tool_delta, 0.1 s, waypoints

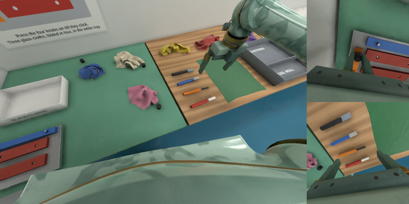R 273 340 350, 0 100 0, 98 0 17, 110. L -657 430 -26, 0 100 0, 94 0 34, 22. Base. Head -10 62. Camera 1282, 0 88 47, 100 0 0

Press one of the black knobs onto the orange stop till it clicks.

R500500500500500500500 L500501502499501500478 B500500500 E501500
